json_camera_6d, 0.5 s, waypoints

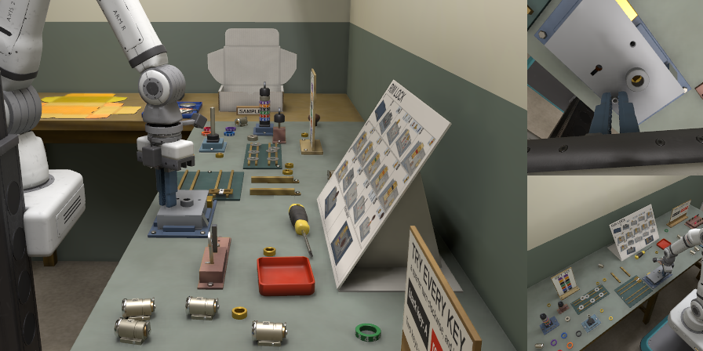R -187 47 1227, 0 96 29, 79 18 -59, 8. Base. Camera 452, 0 -96 -29
{"arm": {"position": [-0.187, 0.047, 1.227], "rotation": [0.613, -0.231, 0.756, 0.790, 0.178, -0.586], "gripper": 0.008}, "base": [0.000, 0.000, 0.000]}

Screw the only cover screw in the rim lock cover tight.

{"arm": {"position": [-0.187, 0.046, 1.227], "rotation": [0.956, 0.085, -0.282, -0.294, 0.276, -0.915], "gripper": 0.000}, "base": [0.000, 0.000, 0.000]}
